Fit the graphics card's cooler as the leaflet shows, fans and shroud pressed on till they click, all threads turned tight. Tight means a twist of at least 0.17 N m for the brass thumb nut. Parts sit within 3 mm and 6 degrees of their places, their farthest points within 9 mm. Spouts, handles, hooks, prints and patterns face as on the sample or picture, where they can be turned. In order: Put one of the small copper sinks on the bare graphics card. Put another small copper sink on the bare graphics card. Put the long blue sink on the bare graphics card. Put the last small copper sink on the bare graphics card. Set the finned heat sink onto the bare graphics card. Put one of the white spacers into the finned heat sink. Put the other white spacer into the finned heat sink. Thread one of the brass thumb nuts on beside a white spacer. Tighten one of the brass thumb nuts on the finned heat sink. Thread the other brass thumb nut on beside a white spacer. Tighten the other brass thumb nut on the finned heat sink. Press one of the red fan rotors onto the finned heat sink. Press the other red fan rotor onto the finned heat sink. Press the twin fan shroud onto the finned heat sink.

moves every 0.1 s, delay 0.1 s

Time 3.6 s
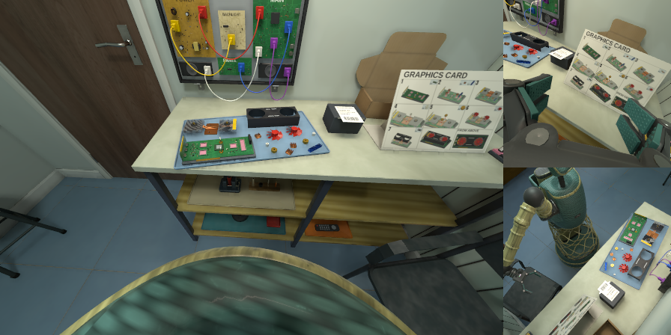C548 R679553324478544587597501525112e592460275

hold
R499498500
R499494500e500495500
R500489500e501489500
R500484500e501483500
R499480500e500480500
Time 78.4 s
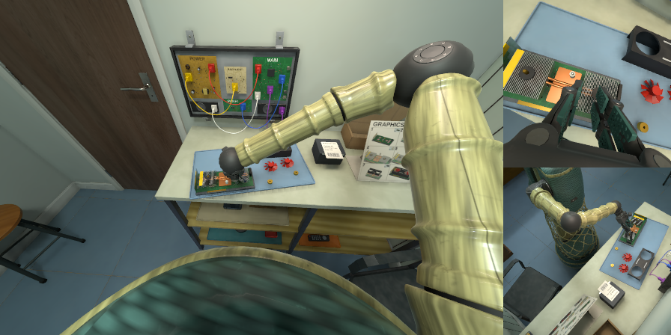C548 R486640376493588547599499516033e591526336

R548500503481498497507e541495484
R552500503481498497500e542501484
R552501503481498497505e540507485
R544502502481498496500e531512490
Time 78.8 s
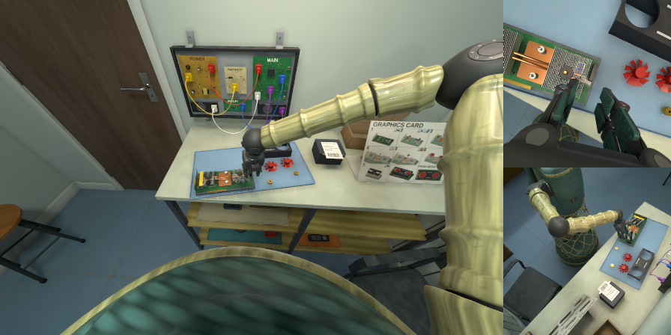C548 R507640377496598521598500519046e609527329

R535504501482498496500e519514496
R528507502486499497500e514513498
R525510502492499498500e512512498
R519513501496500498500e510509498
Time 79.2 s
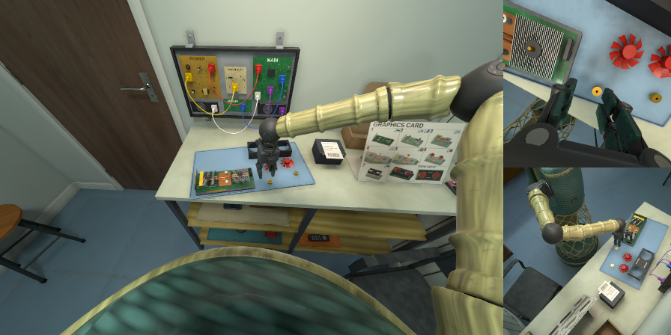C548 R521643377499600501598501521046e617532326

R512515500499500499500e505509500
R505514500
R501510500
R500506500
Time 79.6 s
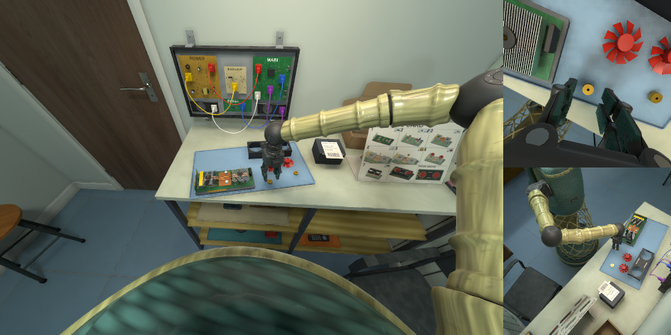C548 R524649377500600500598500521046e618535327

R500504500
hold
hold
hold
R500506500500500500494
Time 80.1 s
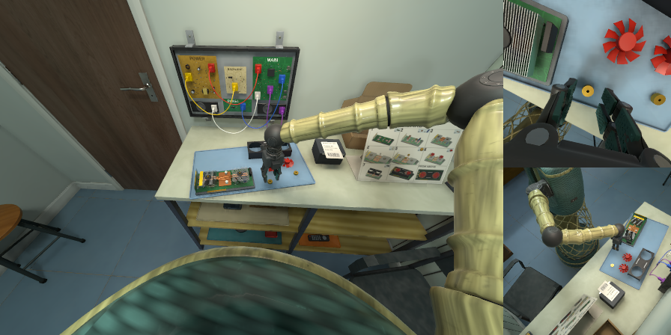C548 R524650377500600500598500521046e618536327

R501513500500500500490
R501515500
R500514499e500509503
R500512499e500510503
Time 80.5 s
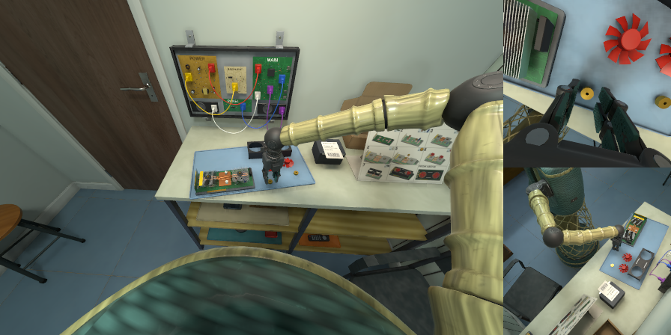C548 R525655377500600500598500521036e617539328

R500510500
hold
hold
R500500499500500500480
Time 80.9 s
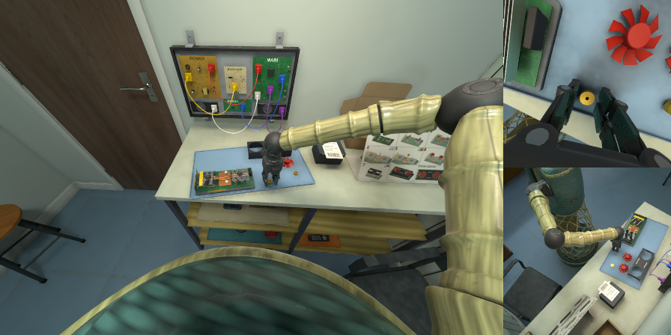C548 R525658377500600500598500521036e617541329

hold
R500500500
hold
hold
